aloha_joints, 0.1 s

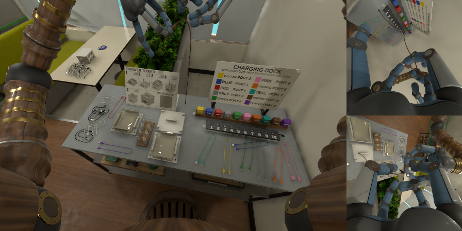R joints 46 97 -56 100 125 -81 20, 625 -50 727, 0 71 -71, 71 50 50, 55, tips 0 -38 179, 38 0 179, 0 37 179, -38 0 179. L joints 35 81 -47 105 108 -90 -107, 624 7 671, 0 -71 -70, 100 -1 1, 8, tips 0 13 164, 115 0 177, -1 -15 164, -115 0 177. Torso joints 509. Base. Head 0 54. Camera 112 -1 884, 58 0 -81, 0 -100 0
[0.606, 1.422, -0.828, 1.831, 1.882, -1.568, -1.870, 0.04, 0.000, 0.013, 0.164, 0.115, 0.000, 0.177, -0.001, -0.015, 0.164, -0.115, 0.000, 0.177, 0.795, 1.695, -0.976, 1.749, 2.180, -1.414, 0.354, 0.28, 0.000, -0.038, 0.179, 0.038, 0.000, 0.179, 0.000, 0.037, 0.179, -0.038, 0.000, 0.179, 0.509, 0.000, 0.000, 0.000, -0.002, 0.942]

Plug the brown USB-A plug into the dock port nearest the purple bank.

[0.606, 1.422, -0.828, 1.830, 1.882, -1.568, -1.871, 0.00, 0.000, 0.007, 0.160, 0.115, 0.000, 0.177, -0.001, -0.007, 0.158, -0.115, 0.000, 0.177, 0.781, 1.678, -0.987, 1.755, 2.172, -1.402, 0.356, 0.24, 0.000, -0.033, 0.179, 0.033, 0.000, 0.179, 0.000, 0.032, 0.179, -0.034, 0.000, 0.179, 0.509, 0.000, 0.000, 0.000, -0.001, 0.943]
